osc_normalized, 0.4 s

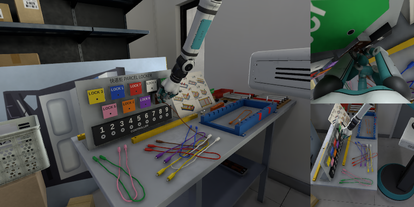R 713 257 157, 48 36 -80, -79 -23 -57, 21, tips 0 14 125, 12 3 144, -14 -19 80, 11 -14 102, -12 4 144. Base. Camera -134 502 386, 94 -23 -27, -25 -97 -7

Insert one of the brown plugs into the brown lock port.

[0.004, -0.003, 0.013, 0.000, 0.000, 0.000, 0.61, 0.000, 0.000, 0.000, 0.000, 0.000, 0.000, 0.000, 0.000, 0.000, 0.000, 0.000, 0.000, 0.000, 0.000, 0.000, 0.000, 0.000, 0.000]
